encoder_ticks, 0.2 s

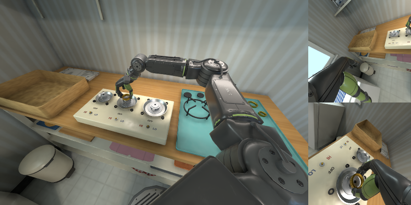R joints 97 42 -94 88 94 -55 2, 573 -143 983, -1 -1 -100, 73 68 -2, 42, tips 16 15 124, 24 72 126, 7 73 125, -10 42 56, -22 41 51. L joints 27 122 18 102 122 -89 20, 305 390 1288, 0 0 -100, -100 0 0, 96, tips 15 12 123, 21 -106 124, 4 -106 125, -13 -107 122, -28 -104 102. Torso joints 387. Base. Head -32 43. Camera 93 -41 1361, 62 -38 -68, -52 -85 0
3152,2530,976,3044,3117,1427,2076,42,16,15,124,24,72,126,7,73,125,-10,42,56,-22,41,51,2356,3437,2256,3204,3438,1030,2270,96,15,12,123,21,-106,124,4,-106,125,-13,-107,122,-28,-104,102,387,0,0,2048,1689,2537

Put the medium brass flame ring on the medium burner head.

3148,2532,978,3043,3116,1432,2073,27,16,34,121,23,62,124,6,63,122,-10,43,56,-21,41,51,2356,3437,2256,3204,3438,1030,2270,96,15,12,123,21,-106,124,4,-106,125,-13,-107,122,-28,-104,102,387,0,0,2048,1690,2537
